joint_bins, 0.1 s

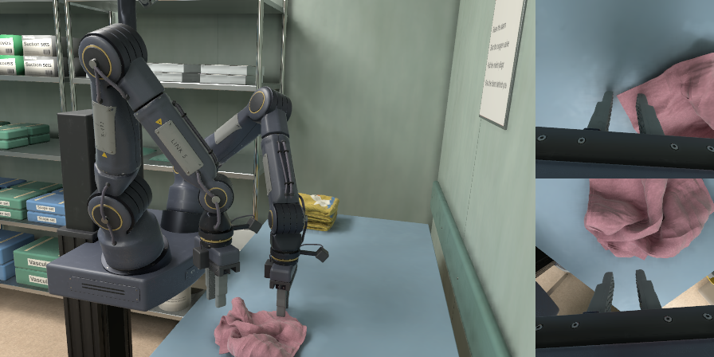R joints -2 13 -9 134 -33 35 -29, 307 -249 948, 0 0 -100, 77 -64 0, 28. L joints -33 64 5 91 -32 42 65, 414 -88 855, 0 0 -100, 5 -100 0, 30. Torso joints 563. Base. Camera 615 -1033 1409, -25 94 -24, 96 26 3

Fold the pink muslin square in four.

128 128 128 128 128 128 128 65 126 128 127 129 128 126 131 69 128 128 128 128
